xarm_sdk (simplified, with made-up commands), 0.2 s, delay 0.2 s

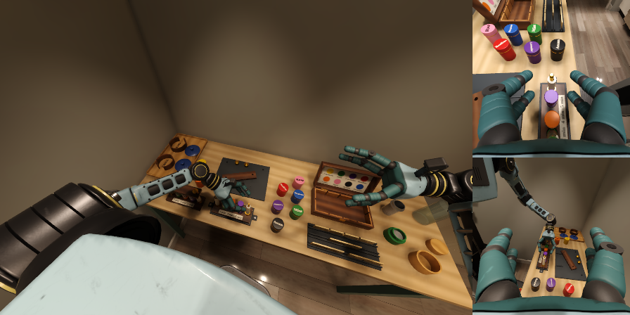R 446 -113 410, -26 96 -12, 95 28 15, 112, tips 19 -66 131, 19 66 131, -19 66 131, -19 -66 131. L 377 143 127, 14 -76 -63, -98 -18 0, 54, tips 19 35 131, 19 -35 131, -19 -36 131, -19 35 131. Base. Camera 121 36 748, 56 30 -78, 47 -88 0
right.set_servo_cartesian([446.4, -112.9, 410.0, 129.5, -79.1, 156.1])
right.set_gripper_position(850)
right.move_thumb(18.6, -65.8, 131.2)
right.move_index(18.6, 65.7, 131.2)
right.move_middle(-18.6, 65.7, 131.2)
right.move_ring(-18.6, -65.7, 131.2)
left.set_servo_cartesian([376.8, 143.0, 126.6, -179.7, -51.1, -79.9])
left.set_gripper_position(414)
left.move_thumb(18.6, 35.4, 131.1)
left.move_index(18.6, -35.2, 131.1)
left.move_middle(-18.6, -35.5, 131.1)
left.move_ring(-18.6, 35.3, 130.8)
base.move(0.0, 0.0, 0.0)

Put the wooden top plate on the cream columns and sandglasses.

right.set_servo_cartesian([446.3, -112.7, 410.0, 129.3, -79.0, 156.3])
left.set_servo_cartesian([417.6, 165.7, 148.9, -180.2, -51.5, -70.7])
left.set_gripper_position(418)
left.move_thumb(18.6, 35.7, 131.1)
left.move_index(18.6, -35.6, 131.1)
left.move_middle(-18.6, -35.9, 130.7)
left.move_ring(-18.6, 35.5, 130.5)
